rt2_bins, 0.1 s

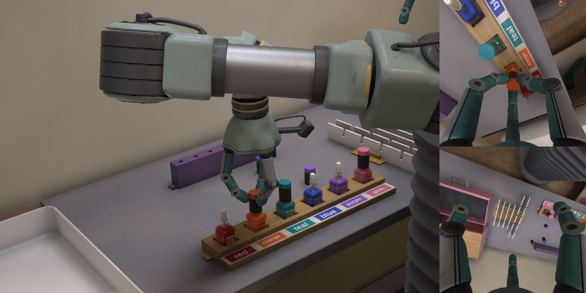R 433 -129 300, 0 0 -100, 0 100 0, 142, tips 0 -82 147, 71 41 147, -71 41 147. L 356 329 84, 0 0 -100, -99 -14 0, 17, tips 0 18 146, 14 -8 146, -14 -8 146. Base. Camera -531 749 616, 85 -34 -41, -40 -91 -6

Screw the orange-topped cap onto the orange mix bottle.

0 128 128 128 128 128 128 0 128 128 128 128 128 128 128 128 128 128 128 128 128 128 135 218 128 129 128 129 127 128 127 127 128 128 128 128
